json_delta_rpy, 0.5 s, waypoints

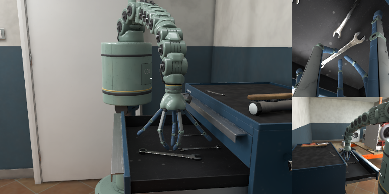R 470 -437 41, 2 -5 -100, 26 -96 6, 29, tips 0 -21 191, 135 -44 168, 12 17 191, -12 17 191, -135 -44 168. Camera 792 -1234 400, -46 86 -20, 88 47 0

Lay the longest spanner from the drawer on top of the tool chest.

{"arm": {"position": {"x": -6.7, "y": -5.1, "z": -27.2}, "rotation": {"roll": 0.0, "pitch": 0.0, "yaw": 1.0}, "thumb": {"thumb_x": 0.0, "thumb_y": -0.1, "thumb_z": 0.0}, "index": {"index_x": 3.5, "index_y": -0.9, "index_z": -3.5}, "middle": {"middle_x": -0.4, "middle_y": 0.2, "middle_z": -0.5}, "ring": {"ring_x": 0.2, "ring_y": 0.5, "ring_z": 0.1}, "little": {"little_x": -3.5, "little_y": -0.8, "little_z": -3.5}}}
